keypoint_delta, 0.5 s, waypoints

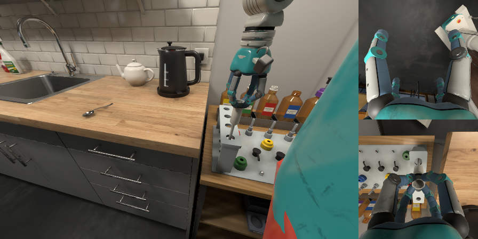R 163 146 314, 1 100 -1, -52 1 86, 18, tips 0 -15 123, 16 0 122, 0 16 123, -15 0 122. L -530 121 -26, 0 100 0, 68 0 73, 126, tips 0 73 123, 73 0 123, 0 -73 123, -73 0 123. Base. Head -47 33. Camera 411, 0 54 84, 100 0 0

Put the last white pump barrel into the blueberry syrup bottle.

R519404513491501512506500487t500518489i476500485m500474483r524500486 L501500500499499500499499500 B500500500
